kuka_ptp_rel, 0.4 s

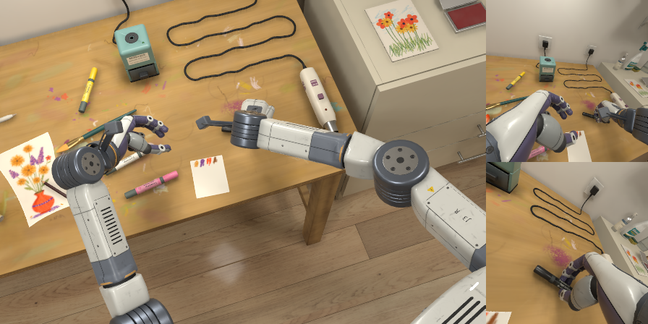R joints 76 -12 -100 36 -131 69 -93, 707 51 776, 0 0 -100, 90 -44 0, 10, tips 14 32 124, 24 57 125, 8 57 125, -10 43 56, -21 38 54. L joints 43 30 -5 76 67 -83 26, 662 260 935, -11 -75 -65, -99 0 17, 30, tips 15 -24 124, 24 -69 126, 6 -69 125, -10 -40 66, -22 -39 59. Torso joints 634. Camera 93 222 1943, 42 -10 -90, -30 -95 -4

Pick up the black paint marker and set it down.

R: PTP_REL {A1 -0.26, A2 -0.94, A3 -0.09, A4 -1.83, A5 0.22, A6 -0.20, A7 -1.06}
R: GRIP(0.6)
L: PTP_REL {A1 -0.14, A2 0.03, A3 0.29, A4 -0.32, A5 0.45, A6 0.12, A7 -0.69}
L: GRIP(30.1)
